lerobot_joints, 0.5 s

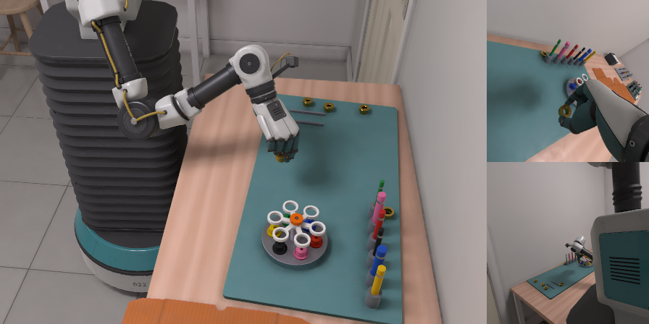R joints 19 34 110 4 -103 53, 465 -455 122, 0 0 -100, 59 -81 0, 13, tips 15 27 124, 15 65 125, 7 44 63, -10 42 57, -22 41 51. Torso joints 315. Base. Camera 395 -1373 970, -2 72 -69, 100 2 0
{"j1.pos": 19.3, "j2.pos": 33.7, "j3.pos": 110.0, "j4.pos": 4.3, "j5.pos": -102.8, "j6.pos": 52.8, "grip.pos": 13, "thumb_x.pos": 15.1, "thumb_y.pos": 26.9, "thumb_z.pos": 124.3, "index_x.pos": 14.9, "index_y.pos": 64.8, "index_z.pos": 125.4, "middle_x.pos": 6.9, "middle_y.pos": 44.5, "middle_z.pos": 62.7, "ring_x.pos": -9.6, "ring_y.pos": 41.7, "ring_z.pos": 56.5, "little_x.pos": -21.7, "little_y.pos": 41.3, "little_z.pos": 51.5, "t1.pos": 314.9, "forward.pos": 0.0, "left.pos": 0.0, "turn_left.pos": 0.0}

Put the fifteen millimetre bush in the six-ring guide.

{"j1.pos": 11.9, "j2.pos": 57.0, "j3.pos": 98.2, "j4.pos": 25.1, "j5.pos": -84.8, "j6.pos": 61.0, "grip.pos": 0, "thumb_x.pos": 16.0, "thumb_y.pos": 41.8, "thumb_z.pos": 120.5, "index_x.pos": 17.0, "index_y.pos": 50.9, "index_z.pos": 121.1, "middle_x.pos": 6.9, "middle_y.pos": 44.5, "middle_z.pos": 62.7, "ring_x.pos": -10.6, "ring_y.pos": 42.5, "ring_z.pos": 55.6, "little_x.pos": -21.5, "little_y.pos": 41.8, "little_z.pos": 51.0, "t1.pos": 315.0, "forward.pos": 0.0, "left.pos": 0.3, "turn_left.pos": 0.0}
